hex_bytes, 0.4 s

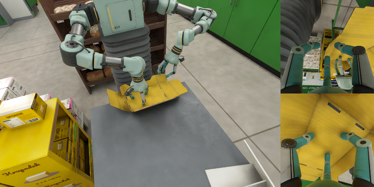R -62 623 547, 0 100 1, -33 -1 95, 76, tips 0 -46 147, 40 23 146, -39 23 146. L 90 590 719, -47 87 -16, 73 29 -62, 44, tips 0 30 146, 26 -15 146, -26 -15 147. Base. Camera 640, -8 73 68, 99 10 0

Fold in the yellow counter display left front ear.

8008008008008008007438008008007EE7F67FA7F17FD8087208E1816800800800B0B800800800800800800800800800800800800
